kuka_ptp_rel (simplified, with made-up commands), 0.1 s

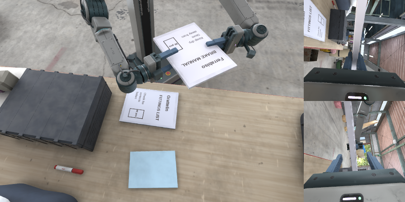R joints 15 23 66 -68 94 -8, 556 -261 974, 9 100 0, 0 0 100, 70. L joints 38 -12 35 77 -101 -17, 592 -103 973, -36 -93 0, 0 0 100, 12. Torso joints 903. Camera 868 -562 1433, -40 23 -89, 58 81 -5

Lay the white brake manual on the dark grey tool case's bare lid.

L: GRIP(0.0)
